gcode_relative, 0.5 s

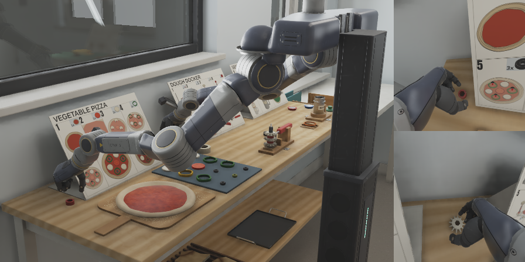R 719 -161 55, 19 28 -94, 81 -58 -1, 35, tips 15 12 125, 15 81 126, 6 44 74, -10 40 66, -22 39 60. L 649 389 55, 16 -30 -94, -88 -48 0, 24, tips 15 -20 125, 15 -74 126, 6 -43 75, -10 -40 66, -22 -39 59. Base. Camera -508 1347 713, 55 -78 -31, -82 -57 0

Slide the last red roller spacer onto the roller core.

T1 G91 G1 X1.5 Y0.2 Z-0.2 A-0.2 B0.1 C-0.2 S35.0
T2 G91 G1 X0.2 Y0.0 Z-0.4 A0.0 B0.0 C0.0 S24.3
